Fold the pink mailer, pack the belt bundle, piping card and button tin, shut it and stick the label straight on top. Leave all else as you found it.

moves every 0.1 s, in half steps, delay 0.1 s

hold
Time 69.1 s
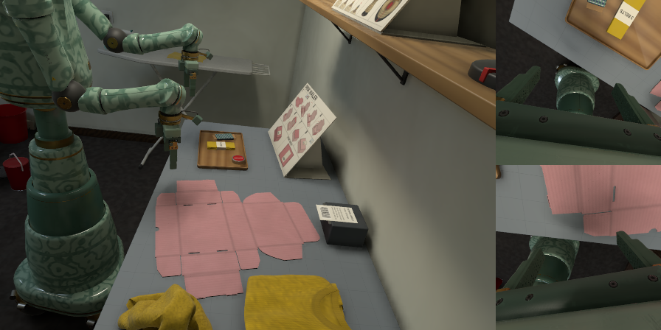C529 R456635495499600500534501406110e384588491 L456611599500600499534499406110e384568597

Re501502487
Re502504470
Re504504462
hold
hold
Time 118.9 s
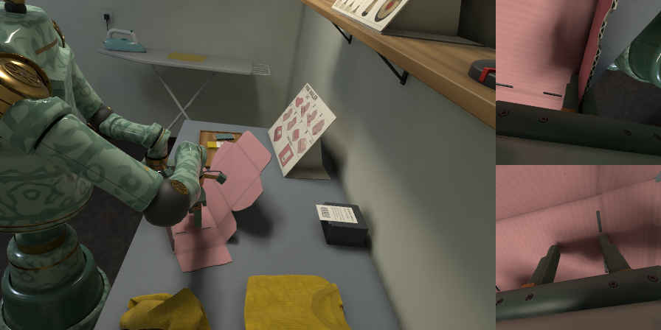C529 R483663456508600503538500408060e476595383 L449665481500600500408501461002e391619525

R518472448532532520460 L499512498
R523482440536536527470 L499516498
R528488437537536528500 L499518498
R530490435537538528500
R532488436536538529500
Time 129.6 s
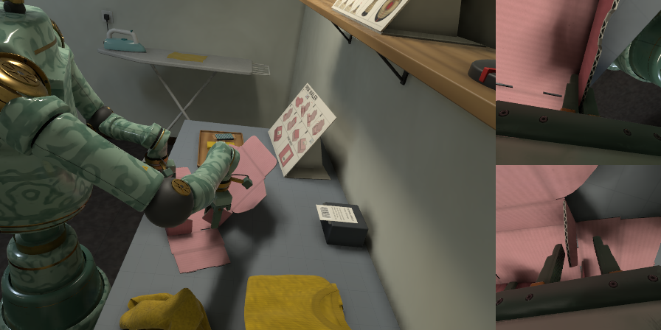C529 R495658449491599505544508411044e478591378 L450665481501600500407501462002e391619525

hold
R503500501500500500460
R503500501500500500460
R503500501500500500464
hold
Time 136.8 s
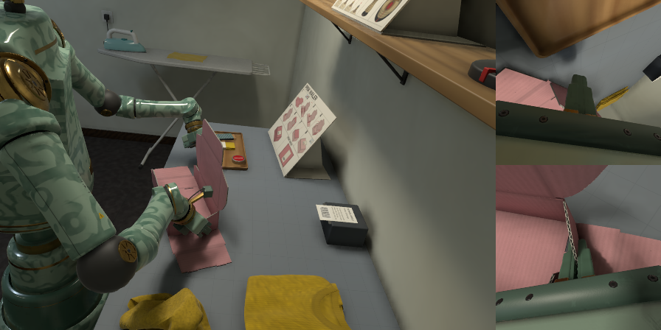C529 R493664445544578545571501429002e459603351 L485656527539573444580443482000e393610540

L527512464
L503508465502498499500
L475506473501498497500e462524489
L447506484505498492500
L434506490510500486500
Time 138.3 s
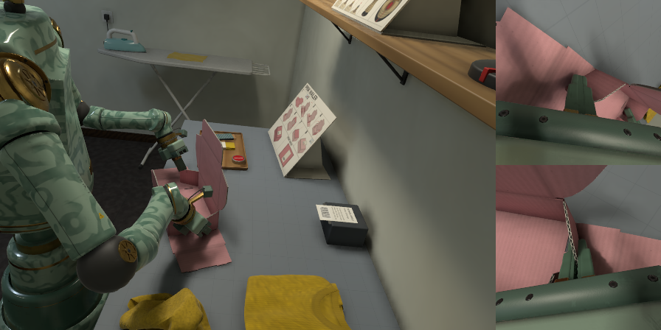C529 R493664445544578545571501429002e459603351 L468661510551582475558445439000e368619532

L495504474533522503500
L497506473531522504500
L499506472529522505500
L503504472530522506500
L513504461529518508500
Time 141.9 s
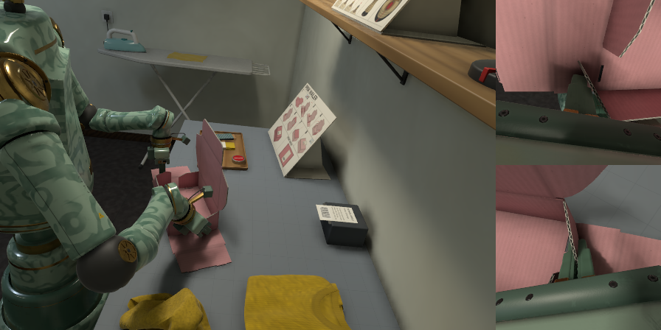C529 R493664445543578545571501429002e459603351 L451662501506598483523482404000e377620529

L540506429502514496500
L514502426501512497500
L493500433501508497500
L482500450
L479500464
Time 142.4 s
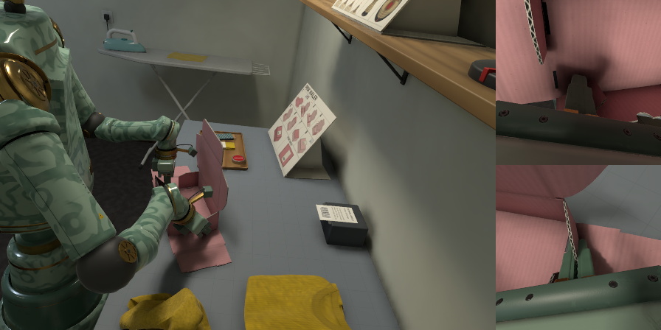C529 R493664445543578545571502429002e459603351 L457663484507598484512483402000e386623519

L488500482
L495500492
hold
hold
L520496513500504500500
L540486532499510498500
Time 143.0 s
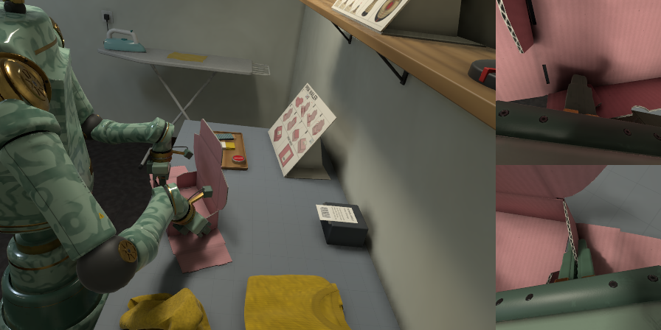C529 R493664445543578546571502430002e459603350 L454663481507598484512484402000e385624517

L544466545501520497500
L533450548502530496500
L517436541503536493500
L500432533503538493500e514478541
L488442534500538493500e499482539
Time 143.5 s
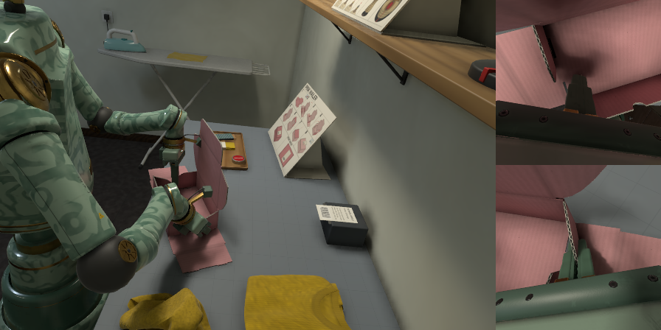C529 R493664445543578546571502430002e459603350 L462653490507598484491485402000e393618524

L484460541498538494500e485486539
L478478547497538492500
L475490550496536491500
L476494547496534491500
L480496539497528492500
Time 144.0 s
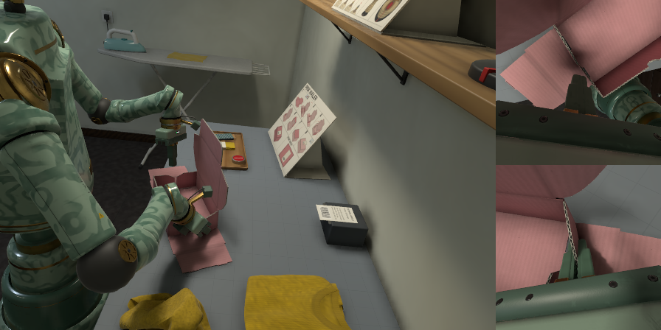C529 R493664445543578546571502430002e459603351 L458643501509597480458486411000e388615534

L489498524498516497500
L498500508500506500500
hold
hold
hold
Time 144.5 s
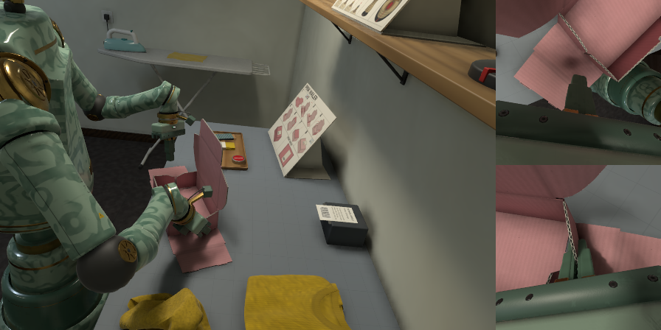C529 R493664445543578546571502430002e459603351 L455642507510597477445486418000e384614537

L500500500
R500516496 L498502511499506498540
R498508497 L492508529497514492540e475508497
R499506498 L487514549494526487540e457512497
R499506498 L479518566494536483500e448508498
R499506498500500500500 L476518577494542480500e448502500
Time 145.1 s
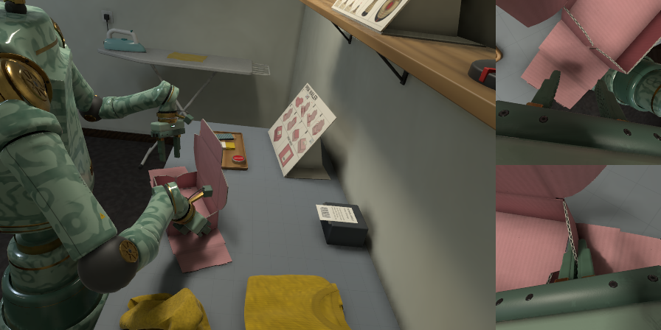C529 R493664445543578545571501430002e459603351 L454644513512596474436488424055e379616537

R500504496506500501500 L475520583493544478500e452500503
R500504496507500503500 L475526578491542479500e463502502
R501504497508500502500 L477532567492538481500e476504496
R501502497508500502500 L484540549496530486500e490508488
R501502497509500503500 L494548523499516491500e499514477
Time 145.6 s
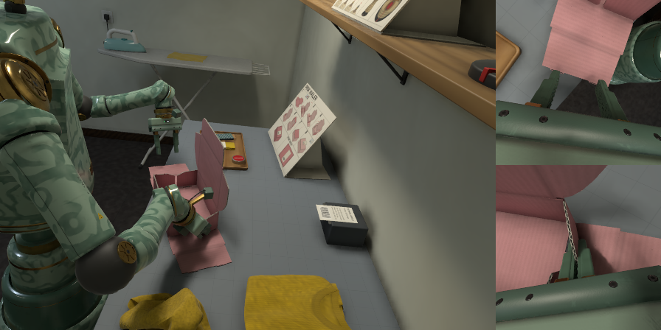C529 R493664445542577548571505430002e459603349 L447650533518591462412497453055e368616538

L499552506501506497500e505518471
R500500500504500500500 L501548494
R500500500 L501534494
L501516497
hold
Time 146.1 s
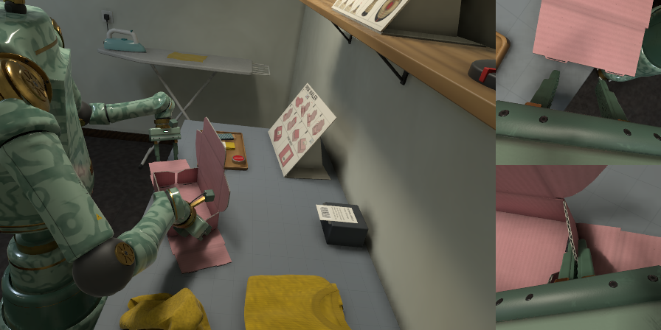C529 R493664445540576551571509430002e459602348 L447662535518590459408500460055e369619532

hold
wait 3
L502498499
hold
hold
hold
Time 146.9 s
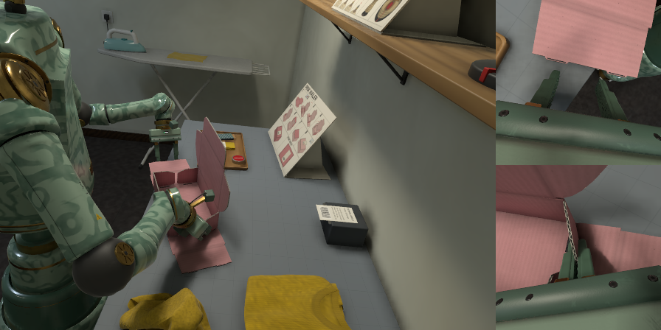C529 R493664445540576551571509430002e459602348 L447663535518590460408500460055e369620532

L507500481493500497500
L515496464490500495500
L519478459488496496500
L518456465490488499500
R498502504499500498500 L518446465493474504500e500498500
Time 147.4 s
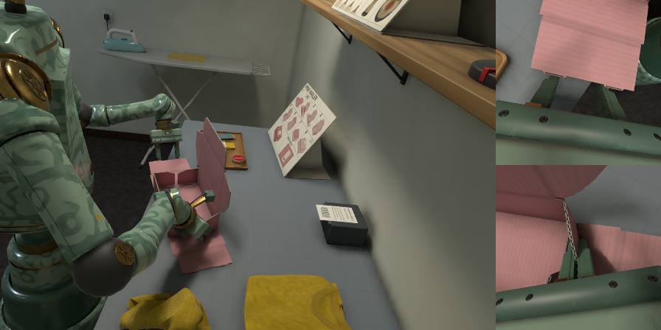C529 R493664444541576550571509430002e459602348 L450660529520587455409499458055e370620531

R495504508498498497500 L519448464498460508500e498502494
R494506506497498495500 L516458470501454509500e495506489
R496508505494498494500 L515468476503452508500e494508487
R496510505492498495500 L515474479504450507500e496508483
R496512505493498497500 L513476480505448508500e500508481
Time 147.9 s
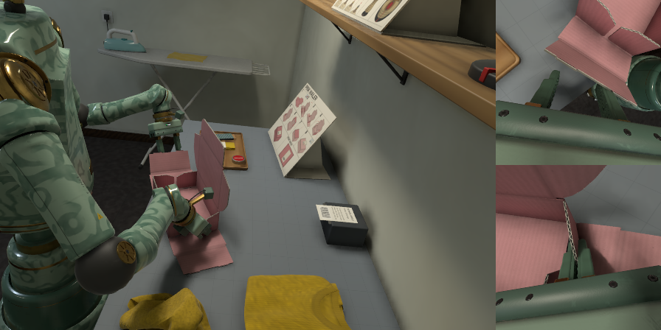C529 R493664444543578546570503429002e459603349 L453648522529588464430494429055e369620530

R496512505498498497500 L515478479504450507500e502510477
L515480476505450504500e506512472
L515482476506448501500e508516464
L514480474504448500500e511516457
L516482473506450498500e513516451
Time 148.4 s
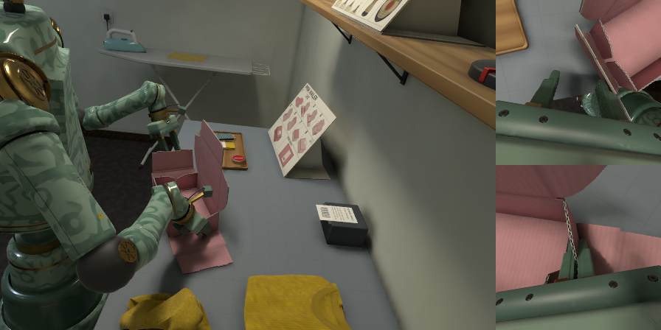C529 R493664444544578544570500429002e459603351 L456642517538591483469495405055e370623524

L516486470505450497500e516516444
L516490466504450495500
L515492461503450493500
L518496455505450492500
L518502450503452491500
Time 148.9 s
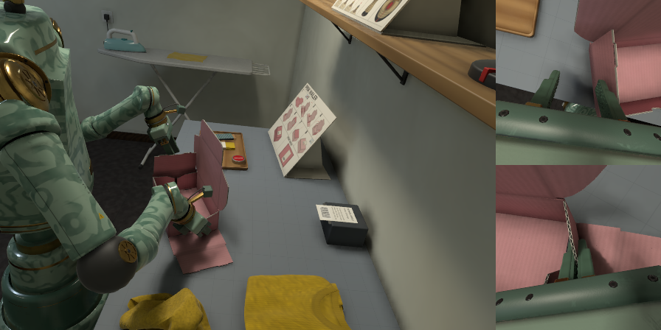C529 R493664445544578544571501429002e459603351 L460639508544590504513499401055e373627509

L520514446503458491500
L520528446505468492500
L517550463502482496500
L506568484501494497500e481500529
L498572501e477498546
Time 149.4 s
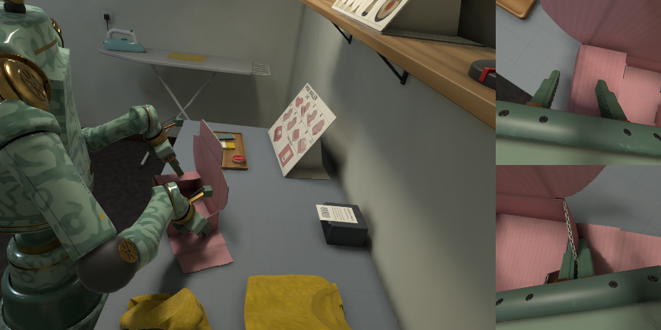C529 R493664445544578544571500429002e459603351 L464647497545587521541500409055e374628497

L494568509
L495560510
L496550512
L497532509
hold
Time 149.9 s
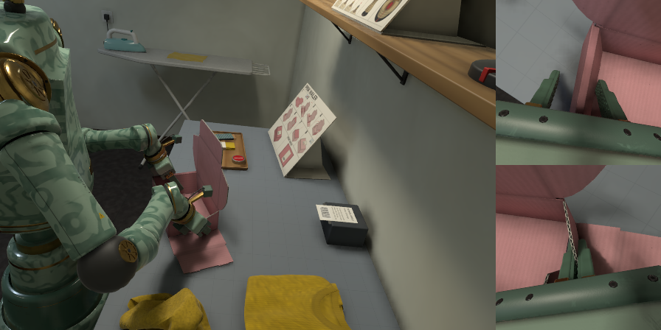C529 R493664445544578544571501429002e459603351 L464661498546586520541500409055e369628505

hold
hold
L498502501501500502460
L500500500501500502460
L499500503501500502460
L498502508501500502475
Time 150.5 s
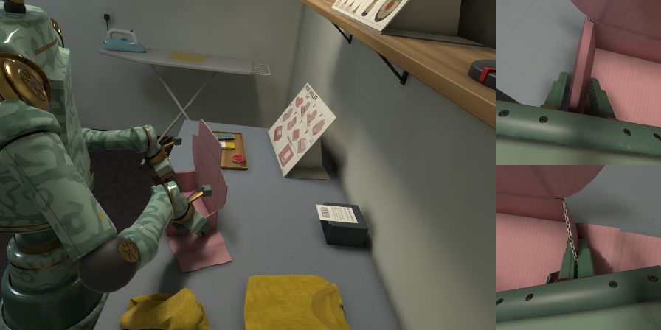C529 R492664446543578545572501430002e459604351 L464661497547586519540499408025e369628505

R506514494499502498500
R504514495
hold
hold
L502506496500500500506
L502512496
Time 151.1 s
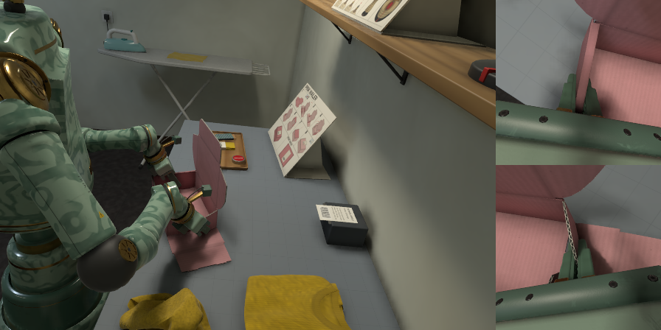C529 R492664446543578545572501430002e459603351 L463661499546586520541500409009e369628506

L502516496501500497500
L502520496
L501524494501500497500
L501528494501500497500
hold
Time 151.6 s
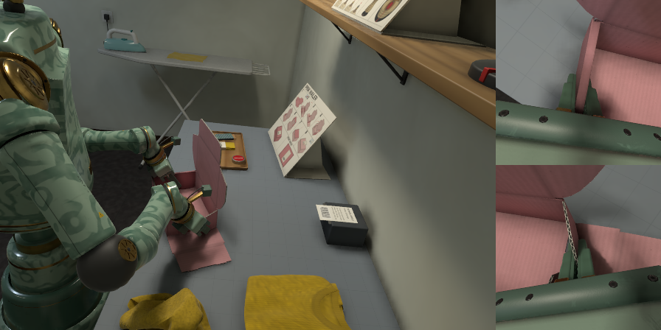C529 R492664445543578545572501430002e459603351 L463662499548585522541500409009e368627507

hold
hold
R503502501500500500500
hold
hold
hold
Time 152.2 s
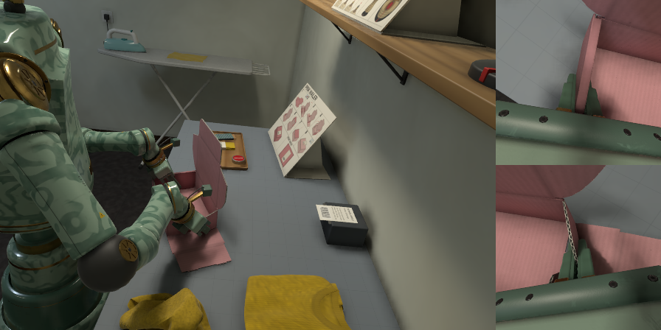C529 R492664445542579545572501431002e459603351 L463663499549585522541501409009e368628507

R500500500500500500500
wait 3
R503500501500500500540 L501514494497500499490
R503500501500500500540 L501508494
R501502502500502500540 L502502496
R498502504494512502515
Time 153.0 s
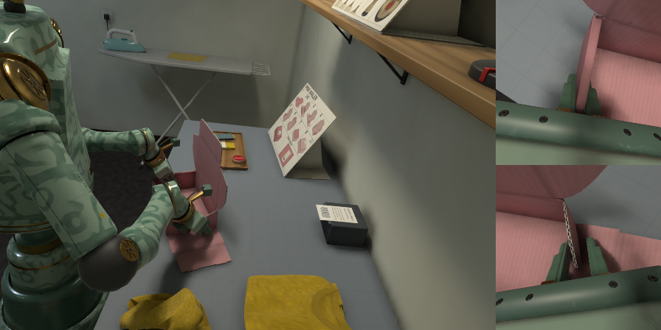C529 R492664446542579545572501431041e460603351 L463663499549585522541500409009e368627507

R494500506484524505500 L502500496500500500500
R492494513481528508500
R489488517479530509500
R485484521483530514500
R481480526489528519500
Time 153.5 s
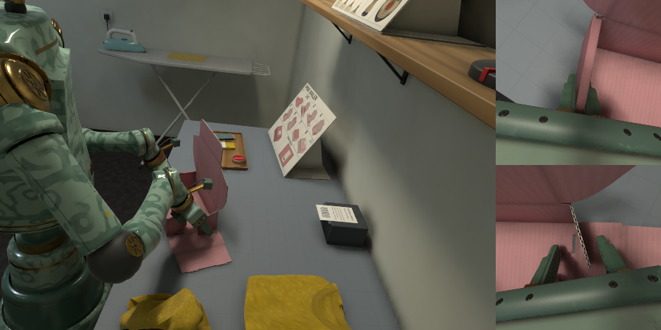C529 R491663448545585527558495419056e459609361 L464663498549585522541500409009e368628507

R476480530494526523500
R474476529497520525500
R476456511498502518500e512494518
R482436488498480511500
R492436465499462506500
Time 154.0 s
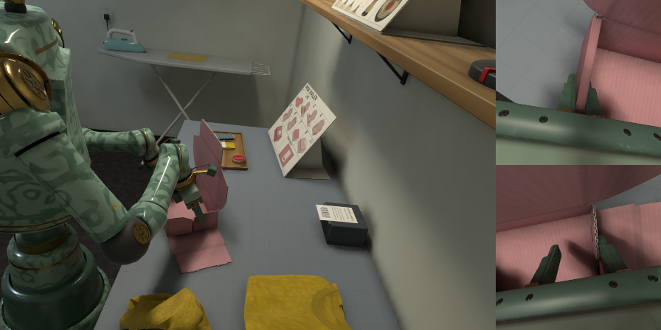C529 R485656454531594515544500410056e459612374 L464663498549585522541500409009e368628507

R497448452498452504500
R508468442498446501500
R514486436498444501500
R517496434500444500500
R517498434500444500500
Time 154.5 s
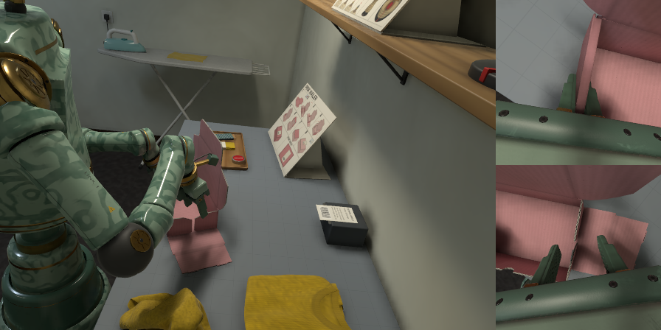C529 R485644442520595525577500436056e464602357 L464663498549585522541500409009e368627507

R521500436503444501500
R525504439503444501500
R527510439504444500500
R531514442509444499500
R532518443510444501500 L498500501497500499500
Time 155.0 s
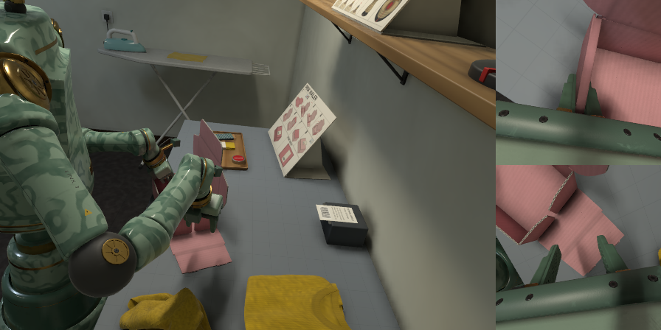C529 R491645425505594534598501482056e461592339 L464663498549585522541500409009e368627507

R535518444510446501500 L498498501493500497500
R535522447510446501500 L498498501491500497500
R531530449509448499500 L499496503491500497500
R520544465506462498500 L499496503491500497500
R511556483504478500500 L498496501492500495500
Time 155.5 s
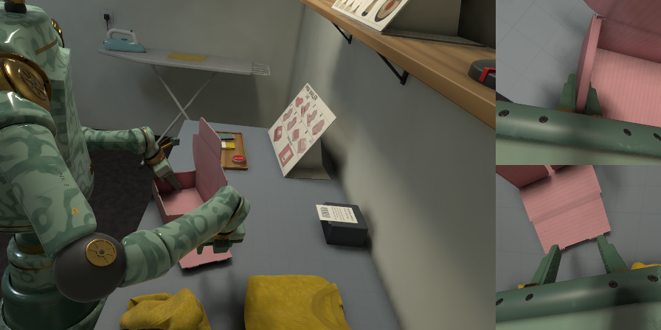C529 R500651411486590540595501530056e460588335 L464663498550585517541494409009e366627508

R503556498 L499498498495500496500
R498548501499498498500
R497528502
hold
hold
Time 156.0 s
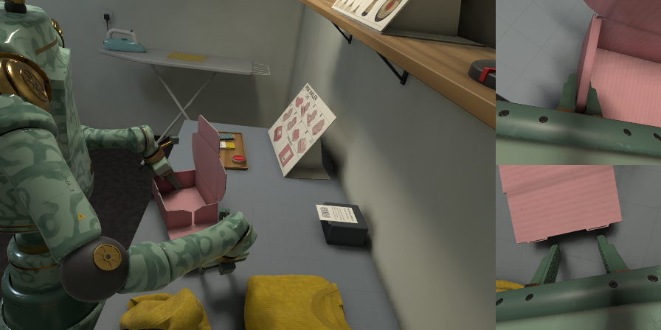C529 R501663409482590540592500540056e459594339 L464663498552584514540490409009e365627510

hold
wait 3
R497498499
hold
hold
R500498500
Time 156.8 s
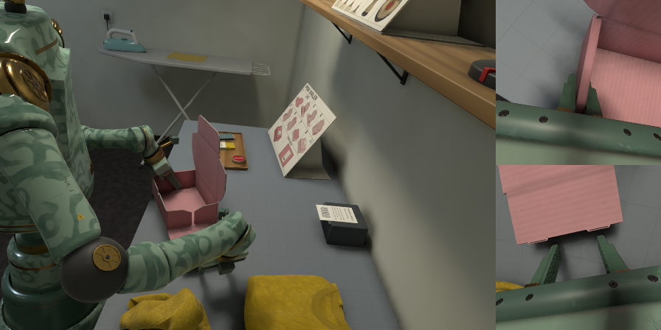C529 R501663409483590540592500540056e459594339 L463663498552584514540490409009e365627510

hold
R495498510504500502500
R487498528508500505500
R482488538510502505500
R483466537509506506500
R483450537504518509500 L501498497500500500500
R486446538498532508500 L502500492501500502500
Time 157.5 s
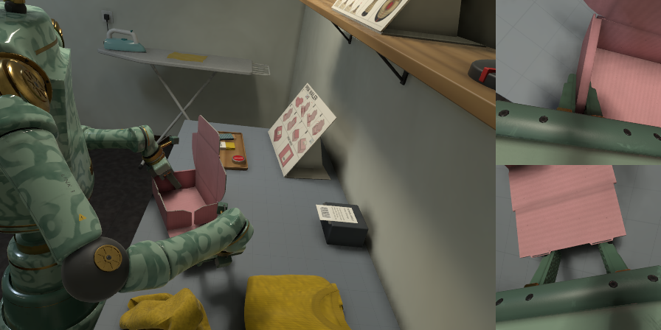C529 R498660415480587546593501538056e459595340 L463663499552584515541491409009e365627510

R488454534493544504500e498492489 L502502492503500501500
R491462530492548503500 L501504494504500502500
R493470526492550503500 L501504494505502504500
R495474525491550501500 L501508494507502503500
R495476525493550500500 L501508494504502502500
